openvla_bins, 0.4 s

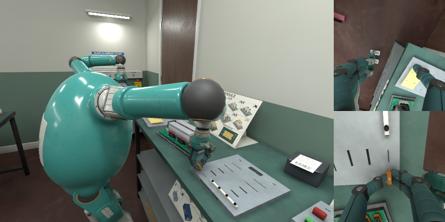R 140 234 721, -3 95 32, -92 10 -38, 5, tips 0 -11 147, 12 11 148, -12 11 147. L -333 -136 1235, -3 95 31, 73 -19 66, 105, tips 0 62 145, 12 -61 147, -12 -61 147. Base. Camera 482, 2 -95 -31

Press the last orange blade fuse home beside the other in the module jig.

128 116 125 128 128 128 0 128 147 115 128 114 119 128 114 120 128 128 128 128 128 128 214 128 128 128 128 128 128 128 128 128 128 128 128
